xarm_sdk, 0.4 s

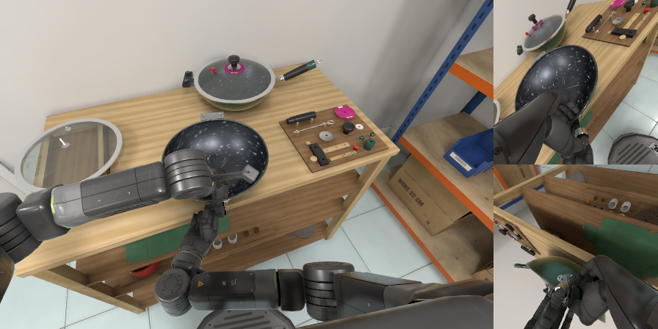R 387 20 70, 87 -30 40, 36 -18 -91, 0, tips 18 37 105, 19 55 107, 6 45 76, -10 41 67, -22 40 61. L 368 -3 90, -23 -7 -97, -96 17 22, 43, tips 15 -17 124, 21 -77 125, 4 -72 125, -12 -72 122, -27 -71 109. Base. Head -10 52. Camera 65 -12 631, 60 -11 -79, -17 -98 0
right.set_servo_cartesian([387.3, 20.2, 70.3, -66.3, -2.8, -110.2])
right.set_gripper_position(0)
right.move_thumb(17.9, 36.6, 105.3)
right.move_index(18.7, 55.4, 107.2)
right.move_middle(6.4, 44.6, 75.9)
right.move_ring(-10.2, 41.2, 67.3)
right.move_little(-21.9, 40.1, 60.9)
left.set_servo_cartesian([368.0, -2.6, 89.9, 167.5, -5.9, -98.8])
left.set_gripper_position(378)
left.move_thumb(15.0, -16.7, 124.4)
left.move_index(21.3, -77.0, 125.1)
left.move_middle(3.8, -71.8, 125.5)
left.move_ring(-12.2, -71.9, 121.6)
left.move_little(-27.4, -71.0, 109.2)
base.move(0.0, 0.0, 0.0)
head.move(-9.9, 52.1)

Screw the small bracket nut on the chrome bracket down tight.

right.set_servo_cartesian([387.6, 20.2, 70.7, -66.3, -2.8, -110.3])
right.set_gripper_position(33)
right.move_thumb(13.3, 33.8, 105.1)
right.move_index(23.0, 59.3, 107.1)
right.move_middle(6.3, 44.6, 75.9)
right.move_ring(-10.2, 41.2, 66.5)
right.move_little(-21.5, 40.1, 60.5)
left.set_servo_cartesian([367.3, -2.8, 89.0, 167.3, -5.9, -98.8])
left.set_gripper_position(246)
left.move_thumb(15.3, -28.7, 122.6)
left.move_index(21.1, -72.2, 124.7)
left.move_middle(4.2, -68.3, 125.0)
left.move_ring(-12.0, -70.1, 121.7)
left.move_little(-27.4, -70.9, 109.1)
base.move(0.0, 0.1, 0.0)
